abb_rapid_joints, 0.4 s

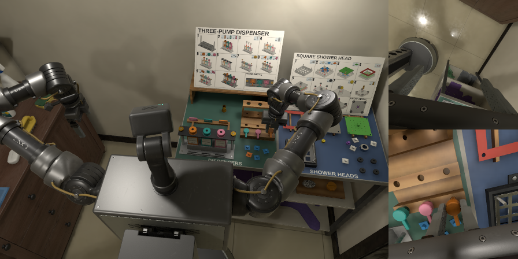R joints 99 38 -126 83 -61 10 -41, 573 -371 923, 0 0 -100, -6 -100 0, 27. L joints 149 60 -132 127 -84 28 -113, 381 420 1166, 0 0 -100, 99 16 0, 110. Torso joints 797. Base. Camera -260 -150 2057, 58 11 -81, 11 -99 -6
T_ROB_R: MoveAbsJ [99.0,37.6,-125.8,83.1,-60.6,10.4,-40.7], vmax, fine, tool0;
T_ROB_R: g_MoveTo 26.6;
T_ROB_L: MoveAbsJ [149.2,60.1,-132.3,127.4,-83.8,27.7,-112.7], vmax, fine, tool0;
T_ROB_L: g_MoveTo 110.0;
Set_torso [797.2];
Set_base [0.0,0.0,0.0];

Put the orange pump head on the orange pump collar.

T_ROB_R: MoveAbsJ [108.0,37.8,-122.5,88.5,-69.1,14.6,-37.2], vmax, fine, tool0;
T_ROB_R: g_MoveTo 20.7;
T_ROB_L: MoveAbsJ [149.2,60.1,-132.3,127.3,-83.8,27.7,-112.8], vmax, fine, tool0;
Set_base [0.1,0.0,0.0];
